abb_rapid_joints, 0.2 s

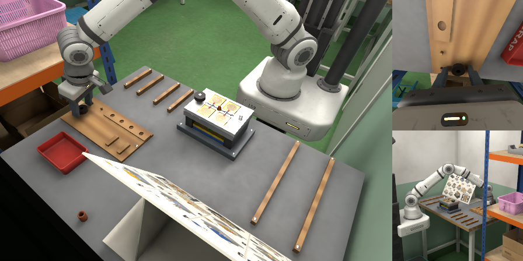R joints 36 45 80 -14 45 48, 589 -428 26, 6 -25 -97, 97 26 0, 48. Torso joints 393. Camera 850 153 545, -57 -36 -74, -58 81 6
MoveAbsJ [35.9,44.8,79.7,-13.7,44.7,47.9], vmax, fine, tool0;
g_MoveTo 48.4;
Set_torso [393.0];

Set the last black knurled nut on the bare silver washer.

g_MoveTo 8.4;
